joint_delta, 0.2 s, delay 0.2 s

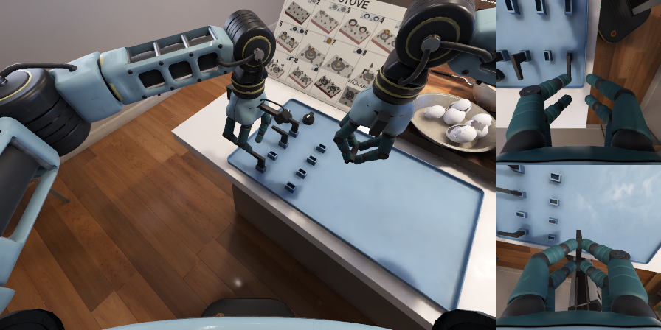R joints 108 60 -95 121 -77 95 -2, 399 -208 183, 1 0 -100, -45 -89 -1, 1, tips 19 -7 130, 19 10 131, -19 8 131, -19 -9 131. L joints 89 14 -84 83 -91 96 -149, 476 -1 128, -1 1 -100, -78 63 1, 20, tips 19 18 131, 19 -18 131, -19 -18 131, -19 18 131. Torso joints 751. Base. Head 0 55. Camera 126 -2 525, 57 0 -82, 0 -100 0

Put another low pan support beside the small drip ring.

R491576506558492513365499t499528481i500457462m500458463r500542464 L480453482445477469484501i500500500m500500500r500500500 B500500500
